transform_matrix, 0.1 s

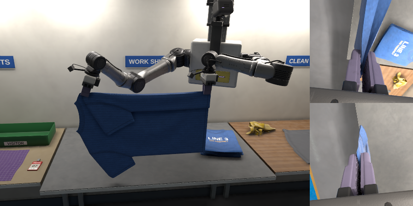R 640 -567 538, 15 -32 -93, -91 -41 0, 4. L 386 -2 535, 0 0 -100, -91 -41 0, 8. Base. Camera 1694 103 944, -90 -26 -35, -29 96 2
right matrix: 0.388 -0.910 0.146 0.640 -0.850 -0.414 -0.324 -0.567 0.356 0.002 -0.935 0.538; gripper: 0.004
left matrix: 0.413 -0.911 -0.002 0.386 -0.911 -0.413 -0.002 -0.002 0.001 0.003 -1.000 0.535; gripper: 0.008
base: 0.000 0.000 0.000

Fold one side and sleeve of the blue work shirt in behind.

right matrix: 0.388 -0.910 0.146 0.640 -0.850 -0.414 -0.325 -0.567 0.356 0.002 -0.934 0.539; gripper: 0.003
left matrix: 0.413 -0.911 -0.002 0.386 -0.911 -0.413 -0.001 -0.001 0.000 0.003 -1.000 0.536
